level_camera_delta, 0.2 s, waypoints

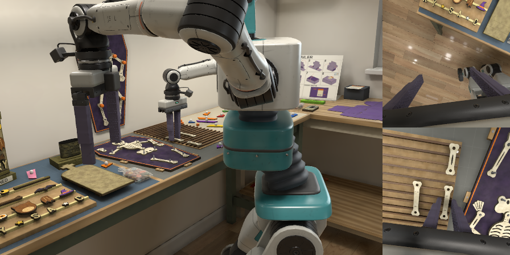R -88 454 1504, 0 100 0, -66 0 -75, 27. L -196 241 743, 0 100 0, 18 0 98, 128. Base. Camera 478, -1 27 96, 100 4 0

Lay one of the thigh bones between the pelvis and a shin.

R500500500500500500481 B500500500
